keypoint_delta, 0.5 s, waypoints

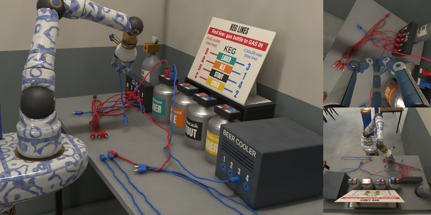R -146 452 1750, -22 82 53, 92 -1 40, 0, tips 0 -11 148, 5 6 146, -5 2 146. Base. Camera 1478, 2 33 94, 100 -6 0

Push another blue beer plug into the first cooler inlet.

R535500501463507453453507467t500512494i490491494m511494493 B500500500
